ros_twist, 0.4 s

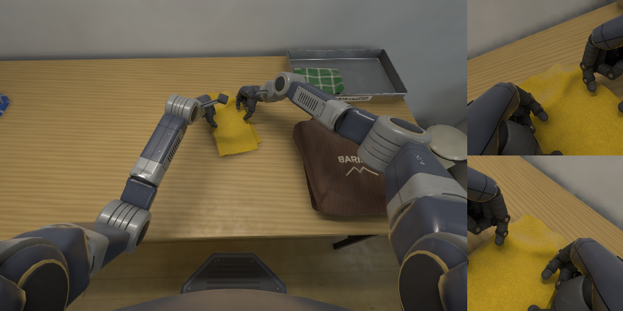R 650 -30 837, -12 28 -95, 89 46 2, 24, tips 15 19 124, 15 72 125, 6 43 73, -10 40 65, -21 39 59. L 617 69 840, 6 -31 -95, -99 -13 -2, 27, tips 15 -18 124, 15 -76 126, 6 -43 75, -10 -40 66, -22 -39 59. Base. Head 0 60. Camera 101 0 1480, 49 0 -87, 0 -100 0

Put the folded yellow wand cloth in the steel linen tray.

right_twist: {linear: {x: 0.000, y: 0.001, z: -0.001}, angular: {x: 0.00, y: 0.00, z: 0.00}}
right_gripper: {position: 0.028}
right_thumb: {thumb_x: 0.000, thumb_y: -0.006, thumb_z: 0.001}
right_index: {index_x: 0.000, index_y: 0.011, index_z: 0.001}
right_middle: {middle_x: 0.000, middle_y: 0.000, middle_z: 0.004}
right_ring: {ring_x: 0.000, ring_y: -0.002, ring_z: 0.003}
right_little: {little_x: 0.000, little_y: 0.000, little_z: 0.000}
left_twist: {linear: {x: 0.002, y: -0.001, z: 0.001}, angular: {x: 0.00, y: 0.00, z: 0.00}}
left_gripper: {position: 0.027}
left_thumb: {thumb_x: 0.000, thumb_y: 0.000, thumb_z: 0.000}
left_index: {index_x: 0.000, index_y: 0.000, index_z: 0.000}
left_middle: {middle_x: 0.000, middle_y: 0.000, middle_z: 0.000}
left_ring: {ring_x: 0.000, ring_y: 0.000, ring_z: 0.000}
left_little: {little_x: 0.000, little_y: 0.000, little_z: 0.000}
cmd_vel: {linear: {x: 0.000, y: 0.000}, angular: {z: 0.000}}
head: {pan: 0.00, tilt: 0.00}
